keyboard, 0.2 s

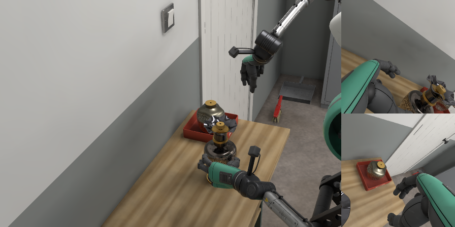R 228 760 1380, 0 100 -1, -18 1 98, 38, tips 15 20 124, 24 73 126, 6 74 125, -10 40 66, -21 39 59. L 109 882 1136, 8 31 95, 100 2 -9, 80, tips 15 1 124, 24 -94 125, 7 -95 125, -10 -40 66, -22 -39 60. Base. Camera 1094, -3 53 85, 100 5 0

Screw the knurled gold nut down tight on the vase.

R> d9 r3 w6 q4
